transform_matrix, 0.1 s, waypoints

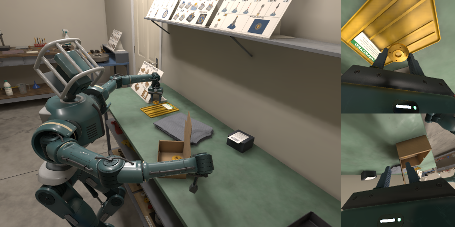R 600 -194 159, -9 70 -71, -100 -6 6, 40. L 358 697 69, 2 9 -100, -99 13 -1, 54. Base. Camera 509 -919 781, -2 89 -45, 100 4 4
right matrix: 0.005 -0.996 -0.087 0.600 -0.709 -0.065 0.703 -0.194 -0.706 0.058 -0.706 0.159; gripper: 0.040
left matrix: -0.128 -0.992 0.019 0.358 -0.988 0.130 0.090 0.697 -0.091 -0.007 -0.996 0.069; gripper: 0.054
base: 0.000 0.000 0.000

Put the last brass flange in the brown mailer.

right matrix: 0.002 -0.996 -0.085 0.599 -0.709 -0.061 0.703 -0.194 -0.705 0.059 -0.706 0.159
left matrix: -0.295 -0.955 0.035 0.369 -0.951 0.297 0.083 0.612 -0.090 -0.009 -0.996 0.077; gripper: 0.044
